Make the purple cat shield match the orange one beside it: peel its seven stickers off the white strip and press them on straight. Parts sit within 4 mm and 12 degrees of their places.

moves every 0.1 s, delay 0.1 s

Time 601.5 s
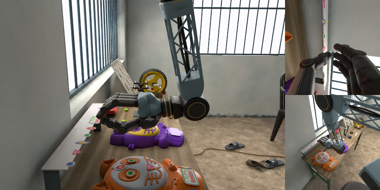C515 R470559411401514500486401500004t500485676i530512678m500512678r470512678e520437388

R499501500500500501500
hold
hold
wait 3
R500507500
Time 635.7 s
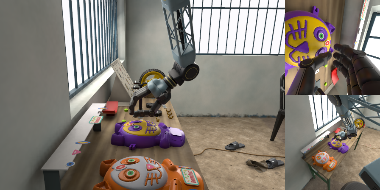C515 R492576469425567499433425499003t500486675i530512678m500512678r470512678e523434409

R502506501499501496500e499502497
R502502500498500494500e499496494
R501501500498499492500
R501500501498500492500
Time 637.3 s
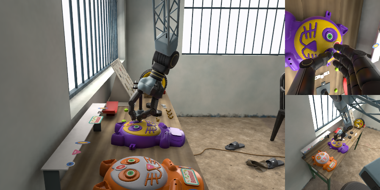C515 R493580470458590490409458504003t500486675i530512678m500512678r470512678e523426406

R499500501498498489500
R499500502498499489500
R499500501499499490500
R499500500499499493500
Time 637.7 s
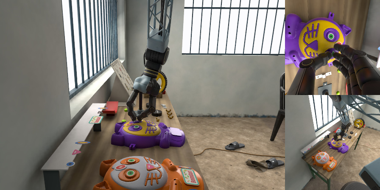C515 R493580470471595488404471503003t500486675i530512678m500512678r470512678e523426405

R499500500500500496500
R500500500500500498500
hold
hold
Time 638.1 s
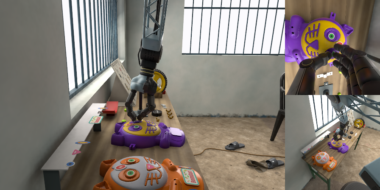C515 R493580470478597487402478503003t500486675i530512678m500512678r470512678e523428403

hold
hold
R500500500
hold
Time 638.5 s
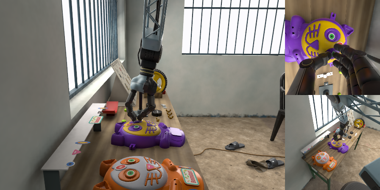C515 R493580470478597487402479503003t500486675i530512678m500512678r470512678e523428403

hold
hold
R500500500500500497500
R501501500500500495500
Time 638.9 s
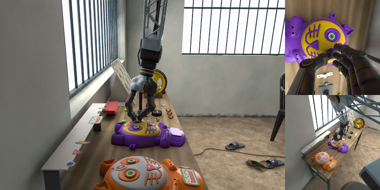C515 R493580470478597487402479503003t500486675i530512678m500512678r470512678e523428403

R500501500500499492500
R500501501500499490500
R499501501500498490500
R499502500500498490500
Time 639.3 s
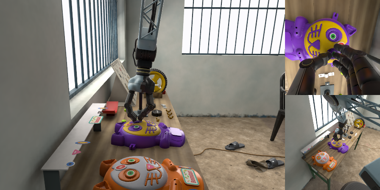C515 R493580470489598487401489502003t500486675i530512678m500512678r470512678e521432400

R498502500500499491500
R498503500500499492500
R498503500500499494500
R499503500500499495500
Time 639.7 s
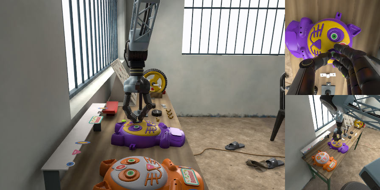C515 R492581470502599486400502500003t500486676i530512678m500512678r470512678e520438396

R500504500500500496500
R499504500500500497500
R500504500m500503501
hold
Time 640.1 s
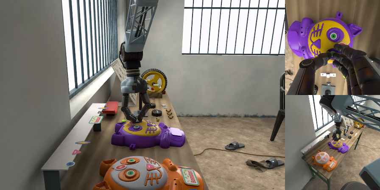C515 R492582470508599486400508499001t500486676i530512678m500510677r470512678e520442396

R502500500m500504502
R502497500m500505502
R503496501m500504502
R504495501
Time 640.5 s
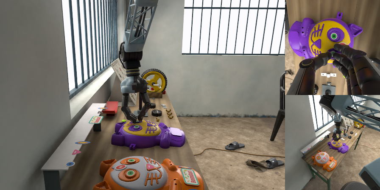C515 R492581470508599486400508499003t500486676i530512678m500512678r470512678e520442395

R506497501m500499500
R506500500
R504503500
R501505500
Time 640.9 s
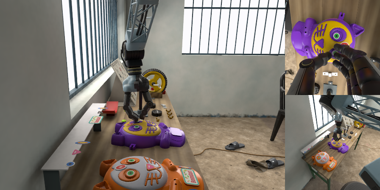C515 R494580470508599486400508499005t500486676i530512678m500513679r470512678e520440395

R500506500
R500506499
hold
hold
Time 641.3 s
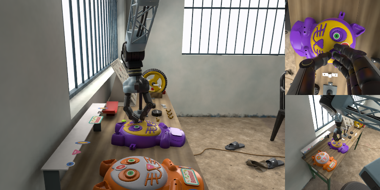C515 R494581470508599486400508499002t500486676i530512678m500511677r470512678e520441396

hold
R502501499500500503500
R502497499500500507500m500503502
R502491499501501511500m500503502
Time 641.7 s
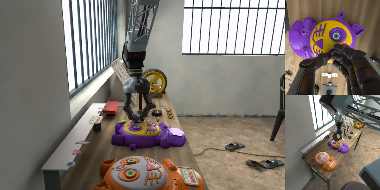C515 R494581470505599486400505499002t500486676i530512678m500511677r470512678e520440396

R501485496501501515500
R498484485501501518500m500499500
R496486474501501519500
R493489464502502518500
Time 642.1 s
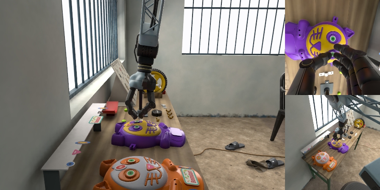C515 R493576466482598488402482501004t500486676i530512678m500513679r470512678e522426398

R492491459501502517500
R491493456501501517500
R491494456501501517500
R490493455501501517500
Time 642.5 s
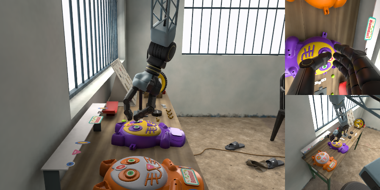C515 R489572449458590491409458502003t500486676i530512678m500512678r470512678e526414394

R490493453501501518500e499505465
R489493451501501519500e498512459
R489493451501501520500e498517458
R489493451501501521500e498520460
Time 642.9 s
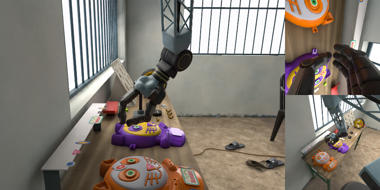C515 R485569429436577493423436502003t500486676i530512678m500512678r470512678e526414379

R489494451501502521500e499522461
R488493450501502520500e501524460
R488493449501501520500
R488494449502501521500
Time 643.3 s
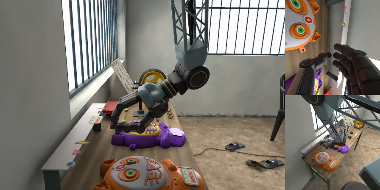C515 R480565408418556496443418502003t500486676i530512678m500512678r470512678e526422363

R488494450501501521500
R488495451501501520500e504530469
R488495454501501519500e505529470
R491496459501501517500e505527474
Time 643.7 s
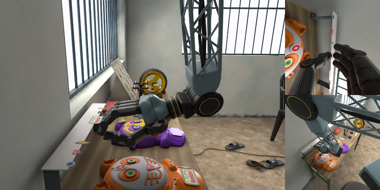C515 R475562387405532499468405501003t500486676i530512678m500512678r470512678e527432349

R492496467500500514500e504522481
R494497476500500510500
R496499485500500507500
R497499491
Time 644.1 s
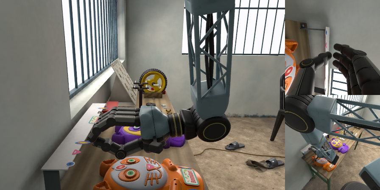C515 R472560375401515500485401500003t500486676i530512678m500512678r470512678e529440340

R498499496499500502500
R499499498
R500500499500499501500
hold
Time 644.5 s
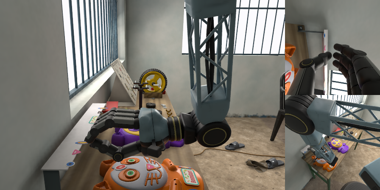C515 R471560373401513500487401501003t500486676i530512678m500512678r470512678e529441339

hold
hold
hold
R498507500
R495514499
